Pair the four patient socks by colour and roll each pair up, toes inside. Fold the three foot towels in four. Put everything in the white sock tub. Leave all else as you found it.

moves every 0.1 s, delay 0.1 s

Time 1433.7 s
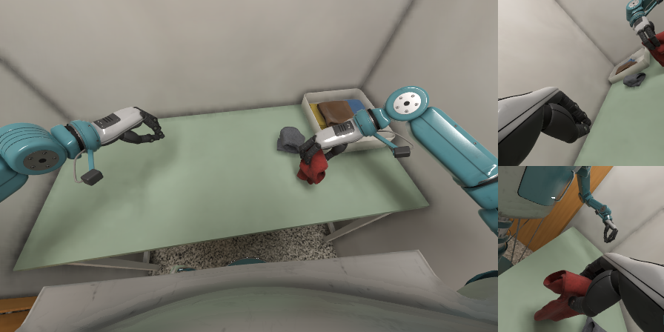C558 R546605321482598499402482497020t515529624i521562625m504566625e618575268 L439591331527588538449547428000t514458623i522450625m504450626e371564237 E495558

R503491506500508498500
R502494504500506498500
R501497502
R500499500500501500500
hold
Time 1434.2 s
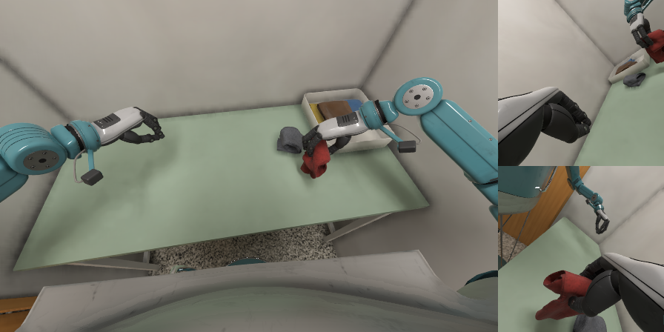C558 R548600324486599501401486510020t515529624i521562625m504566625e620572268 L439591331527588538449547428000t514458623i522450625m504450626e371564237 E495558

hold
hold
hold
hold
hold
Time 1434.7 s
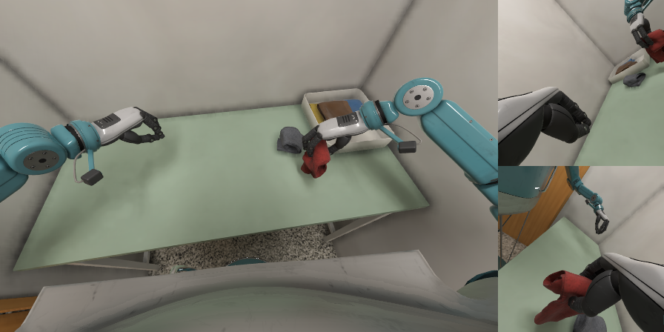C558 R548600323486599501402486510020t515529624i521562625m504566625e620572268 L439591331527588538449547428000t514458623i522450625m504450626e371564237 E495558

hold
hold
hold
hold
hold
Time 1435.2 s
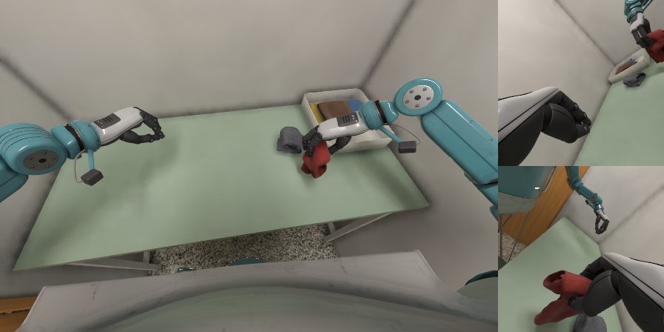C558 R548600323486599501402486510020t515529624i521562625m504566625e620572268 L439591331527588538449547428000t514458623i522450625m504450626e371564237 E495558

hold
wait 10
R503498503500502500500
R506496506500504500500
R510494510500507500500
R513493513500510500500
